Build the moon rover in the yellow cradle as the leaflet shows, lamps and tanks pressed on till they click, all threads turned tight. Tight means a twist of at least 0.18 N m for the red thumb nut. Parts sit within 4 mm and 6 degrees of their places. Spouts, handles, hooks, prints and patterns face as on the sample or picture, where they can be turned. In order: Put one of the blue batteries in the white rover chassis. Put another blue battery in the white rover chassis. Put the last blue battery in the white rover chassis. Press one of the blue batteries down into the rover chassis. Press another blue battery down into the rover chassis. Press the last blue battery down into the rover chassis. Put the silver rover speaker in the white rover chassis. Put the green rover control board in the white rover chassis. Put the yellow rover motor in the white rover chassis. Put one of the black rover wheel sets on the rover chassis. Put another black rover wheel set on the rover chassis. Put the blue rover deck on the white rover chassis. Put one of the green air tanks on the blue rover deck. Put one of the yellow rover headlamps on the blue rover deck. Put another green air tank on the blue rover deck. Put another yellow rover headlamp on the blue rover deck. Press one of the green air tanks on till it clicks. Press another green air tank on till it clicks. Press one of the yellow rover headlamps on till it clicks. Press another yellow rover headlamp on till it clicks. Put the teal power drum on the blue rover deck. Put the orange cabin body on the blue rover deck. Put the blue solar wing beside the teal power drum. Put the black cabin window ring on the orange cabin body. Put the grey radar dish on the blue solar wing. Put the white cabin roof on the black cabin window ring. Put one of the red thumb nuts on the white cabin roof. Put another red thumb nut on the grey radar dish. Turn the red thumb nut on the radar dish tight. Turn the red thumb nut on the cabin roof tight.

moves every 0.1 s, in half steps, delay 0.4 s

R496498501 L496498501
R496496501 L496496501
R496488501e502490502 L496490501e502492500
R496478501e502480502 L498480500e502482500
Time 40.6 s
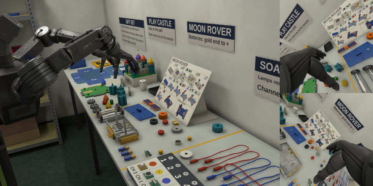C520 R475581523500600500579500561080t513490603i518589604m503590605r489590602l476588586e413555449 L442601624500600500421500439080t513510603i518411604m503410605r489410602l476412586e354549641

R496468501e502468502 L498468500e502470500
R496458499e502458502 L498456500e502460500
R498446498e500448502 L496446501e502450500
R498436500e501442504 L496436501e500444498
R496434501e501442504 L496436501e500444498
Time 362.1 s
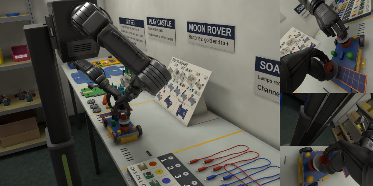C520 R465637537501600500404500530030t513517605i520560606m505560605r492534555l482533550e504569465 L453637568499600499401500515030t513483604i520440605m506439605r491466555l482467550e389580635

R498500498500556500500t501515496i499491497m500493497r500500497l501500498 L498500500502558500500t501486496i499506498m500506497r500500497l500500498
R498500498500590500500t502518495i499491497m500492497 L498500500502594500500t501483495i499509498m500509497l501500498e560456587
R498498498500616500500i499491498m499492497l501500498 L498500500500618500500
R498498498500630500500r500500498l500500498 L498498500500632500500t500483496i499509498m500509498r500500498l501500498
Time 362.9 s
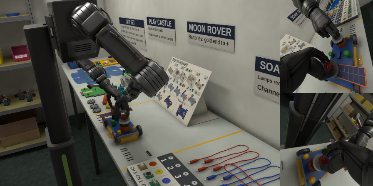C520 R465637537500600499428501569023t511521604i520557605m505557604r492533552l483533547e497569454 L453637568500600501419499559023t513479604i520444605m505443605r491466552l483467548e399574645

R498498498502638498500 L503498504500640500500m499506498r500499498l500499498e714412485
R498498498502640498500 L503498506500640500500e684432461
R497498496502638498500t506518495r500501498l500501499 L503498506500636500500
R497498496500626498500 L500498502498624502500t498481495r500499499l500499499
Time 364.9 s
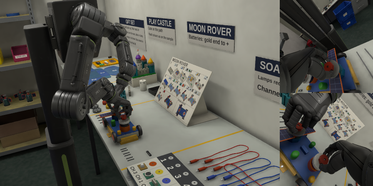C520 R465637537500600500577500564029t513518604i520560606m505559605r491535547l481536543e436582448 L453637568500600500570500572028t514482604i520441605m505441605r492465547l482465543e457554643

R499498496500380500500m501501500r500499504l501498504 L495498497498374500500t499500500i500499500r500501505l501502504
R501498496500378502500l501499502 L496498499498372498500r500501504l500501503
R501498496500378502500r500500502l501498503 L496498503500370498500l501502503
R501498496500376502500m500501500l501499503 L499500506502370498500r500500502l501501502
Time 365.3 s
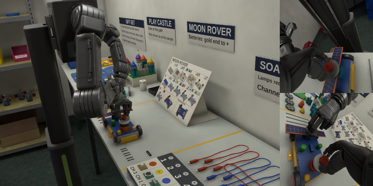C520 R465637537500600500532500595034t513516604i520562606m505562605r491535549l481535544e459578442 L453637568499600501521499598034t514485604i519438605m505437605r492465548l481465544e442557651

R502498498500376502500r500500502 L499500506502370498500t500499500l501501502
R502498498498376502500r500500502 L499500504502368498500r500500502
R502498500498378502500l500500501 L499500504502370498500r500500502l500500501e381560411
R500498500500390502500r500500502 L499498504501382496500
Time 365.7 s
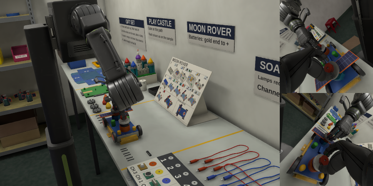C520 R465637537501600500463500593034t513516604i520563606m505563605r491534552l482532548e486572446 L452637567498600500450500587035t513485604i520437605m505437605r492466552l482468548e413568651

R500496500500404502500t500502500i500497500m500497500 L498498502501398496500t500497500i500502500m501503500r500500502l500499501
R498498500500422502500t500504500i500494500m500495500 L498498500502418498500t500495500i500504500m501505500
R498498498498438502500m500495500 L498500500502436500500t500495500m500505500
R500498500498462500500t500504500i500496500m500495500 L498500500504460499500t500495500i500504500m500505500
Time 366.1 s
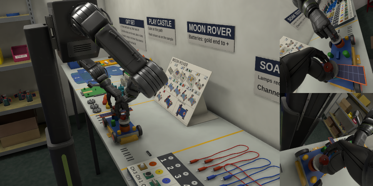C520 R465637537501600500413501549034t513516604i520563606m505563605r491534554l482532550e502569460 L453637568499600499405499532034t513485605i520437605m505437605r492466554l482468549e392578639

R500498498498486500500t500499500i500498499m500499500 L498500498502484500500t500499500i501500500m500501500
R500500500500522500500t500506499i500495499m500497499r500500499 L498500498502518500500t501493498i500503499m500504498r500500499l500500499e513492520
R498500498500556500500t500513497i499492498m500495498r500500497l501500498 L498500498502552500500t502486496i499506499m499507497r500500497l500500498
R498500498500592500500t501518496i499490498m500492497 L498500500502584500500t502482495i499508498m499509496
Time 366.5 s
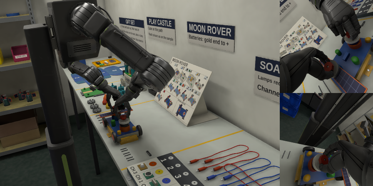C520 R465637537500600500401500513027t513519604i520559606m505559605r491534555l482532550e507569470 L453637568500600499400500492027t512481605i520441605m505441606r492466556l482467550e384583628

R498500498500616500500 L498500498500606500500t501484495l501500498
R498500498500632500500t504518495i498490497m500492497r500500498l501500498 L498498500498618500500t500483495i499507498m500509497r500500498l501500498
R498498498502638500500r500500498 L498498500498622500500r500500498e607438590
R498498498502638500500r500500498l500500498 L498498500498624500500t499484496r500500498l500500498
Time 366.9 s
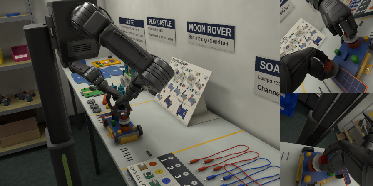C520 R465637537500600500407500536024t511520604i520557605m505557605r491534553l482532548e504569464 L453637568500600500401500514024t514479604i520442605m505442605r492466554l482467548e388581634

R498498498504638499500m499493498r500500498l500500498 L500498500498624500500r500500498l500500498
R498498498504640499500 L500498500498624500500
R498498498504640497500t505518495i499491498r500501498l500501498 L500498500498624500500t500483495m501508498r500500498l500500498
R498498498502642498500 L500498502500624500500
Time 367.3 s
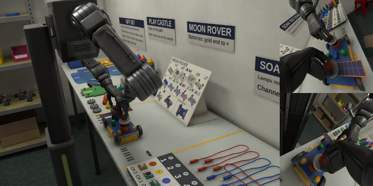C520 R465637537500600499457501590024t511520604i520556605m506557604r492534551l483533546e490570448 L452637568500600501432500574023t514479604i520443605m504443605r492467551l483467546e404571648

R499498496502640498500 L501498504500624500500
R499498496500628498500r500501498l500501499 L503498504500624500500t499481495i500504499m500506498r499499499l500499499
R497498496500608498500 L503498504500624502500
R497498496497572496500 L502498502500612502500
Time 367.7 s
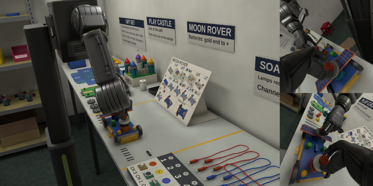C520 R465637537499600500534501594024t511519604i520555605m505556605r492534549l482533544e462578442 L452637568500600500497500600023t514480604i519444604m505444605r492467549l482467544e431561653

L500498500500596502500t498483495i499507499m500508497r500499499l500499500
R498498498500516498500 L500498498500562502500
L500498498500534502500
hold
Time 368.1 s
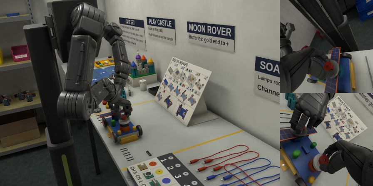C520 R465637537499600500583500556023t512520604i520556606m505556605r492535547l482534543e434582449 L453637568501600500561499579023t514478604i520443605m505442605r491466548l482466543e456552644

L498498498
hold
Lt498490498i499505499m500507498r500499499
Rt504518495i498489497r500501500l500501500
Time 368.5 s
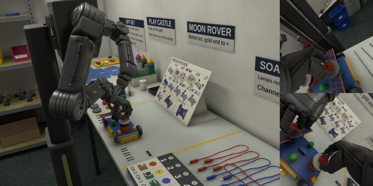C520 R465637537500600500586500550023t513520604i520557606m505556605r492535547l482534543e431583451 L453637568500600500580500559023t514478604i521443605m506442605r492465548l482465543e462552639

Lt498489497
R496498501
hold
hold
R496498501500492500500t503513497i499492498m500495499 L498498498500492498500t498491498i499504499m500505499
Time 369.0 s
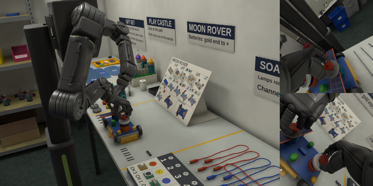C520 R465637537500600500587500550023t513520604i520557606m505556605r492536547l482535543e431583451 L453637568500600500581500559024t513479605i520443605m506442605r492464547l482465543e462552639

R496498501500484500500t501505499i500497499m500498499 L498498498500484498500t499497500i500501500m500502500
R496498501500478500500t500499500i500501500m500501500 L498500498500478500500t500501500i500499500m500499500
R496498501500474500500t500499500i500501500m500501500 L498500498500474500500t500501500
R496498501500458500500t500498500i500502500m500502500e567492473 L498500498500458500500t500501500i500498500m500498500
R498498500500438500500t500498500i500502500m500502500 L498500500500438500500t500502500i500497500m500498500
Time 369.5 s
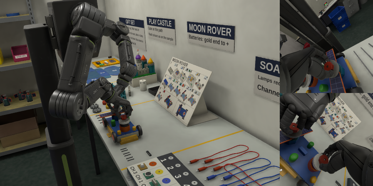C520 R465637537500600500585500552024t513520604i520557606m504557605r492536547l482535543e432583450 L453637568500600500579500561024t513479604i520443605m506442606r492464547l482465543e461552640

R498500500500414500500t500496500i500505500m500504500r500499501l500499501 L498500500500414500500t501504500i500496500m500496500
R498500498500396500500t500497500m501504500r500499504l500500502 L498500500498396500500
R500500498500386500500t500499500i500502499r500499503l500499503 L498498498498386498500t500502500r500500503l500501501
R499500496500382500500m501501500r500498503l501498503 L495498497498382498500i499499500r500501503l500502505
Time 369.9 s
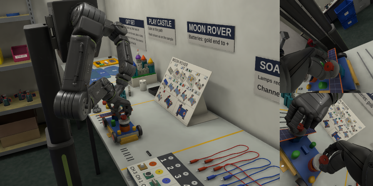C520 R465637537500600500574500567029t513518604i520559606m504559605r492536547l482535543e442581446 L453637568500600500567500574028t513482605i521441606m506440606r492464547l482465543e456552644

R501498496498380502500r500499504l501498504 L496498499498378498500r500502506l500501503
R501498496498378502500 L496498503500376500500r500500504
R501498496500378502500r500501503l500500503 L499500506500376498500r500500503l500500501
R501498496500378502500r500500502 L499500506502376498500r500500502
